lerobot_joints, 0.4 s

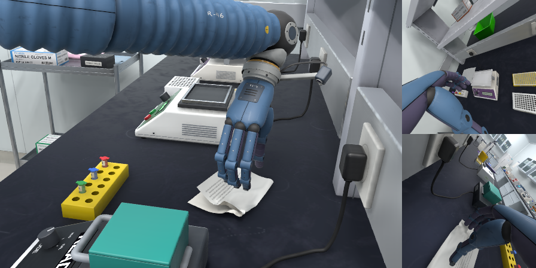R joints 100 70 -107 77 81 -114 157, 636 -771 60, 2 0 -100, -89 -46 -2, 68, tips 15 -1 143, 23 83 142, 6 83 142, -11 83 138. L joints 85 4 -46 78 35 -107 47, 843 -83 375, 0 0 -100, -100 0 0, 116, tips 15 27 139, 23 -111 142, 6 -111 142, -10 -112 137. Torso joints 350. Camera 239 -1185 373, 52 75 -40, 83 -56 2
{"right_j1.pos": 100.1, "right_j2.pos": 69.8, "right_j3.pos": -107.1, "right_j4.pos": 77.1, "right_j5.pos": 80.7, "right_j6.pos": -114.1, "right_j7.pos": 157.2, "right_grip.pos": 59, "right_thumb_x.pos": 14.5, "right_thumb_y.pos": -0.6, "right_thumb_z.pos": 142.9, "right_index_x.pos": 23.0, "right_index_y.pos": 82.7, "right_index_z.pos": 142.0, "right_middle_x.pos": 6.5, "right_middle_y.pos": 83.0, "right_middle_z.pos": 142.2, "right_ring_x.pos": -10.6, "right_ring_y.pos": 83.4, "right_ring_z.pos": 137.5, "left_j1.pos": 85.2, "left_j2.pos": 4.4, "left_j3.pos": -46.4, "left_j4.pos": 78.5, "left_j5.pos": 35.5, "left_j6.pos": -107.5, "left_j7.pos": 46.9, "left_grip.pos": 100, "left_thumb_x.pos": 15.2, "left_thumb_y.pos": 26.8, "left_thumb_z.pos": 138.8, "left_index_x.pos": 23.0, "left_index_y.pos": -110.9, "left_index_z.pos": 142.2, "left_middle_x.pos": 6.0, "left_middle_y.pos": -110.9, "left_middle_z.pos": 142.1, "left_ring_x.pos": -10.5, "left_ring_y.pos": -111.6, "left_ring_z.pos": 137.4, "t1.pos": 349.9}

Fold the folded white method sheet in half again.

{"right_j1.pos": 99.0, "right_j2.pos": 69.7, "right_j3.pos": -106.7, "right_j4.pos": 76.5, "right_j5.pos": 81.7, "right_j6.pos": -113.1, "right_j7.pos": 157.9, "right_grip.pos": 59, "right_thumb_x.pos": 14.6, "right_thumb_y.pos": -0.7, "right_thumb_z.pos": 142.9, "right_index_x.pos": 23.0, "right_index_y.pos": 82.1, "right_index_z.pos": 142.1, "right_middle_x.pos": 6.5, "right_middle_y.pos": 83.1, "right_middle_z.pos": 142.2, "right_ring_x.pos": -10.6, "right_ring_y.pos": 83.1, "right_ring_z.pos": 137.5, "left_j1.pos": 85.2, "left_j2.pos": 4.4, "left_j3.pos": -46.4, "left_j4.pos": 78.4, "left_j5.pos": 35.5, "left_j6.pos": -107.4, "left_j7.pos": 46.9, "left_grip.pos": 100, "left_thumb_x.pos": 15.2, "left_thumb_y.pos": 26.8, "left_thumb_z.pos": 138.8, "left_index_x.pos": 23.0, "left_index_y.pos": -110.9, "left_index_z.pos": 142.2, "left_middle_x.pos": 6.0, "left_middle_y.pos": -110.9, "left_middle_z.pos": 142.1, "left_ring_x.pos": -10.5, "left_ring_y.pos": -111.6, "left_ring_z.pos": 137.4, "t1.pos": 349.9}
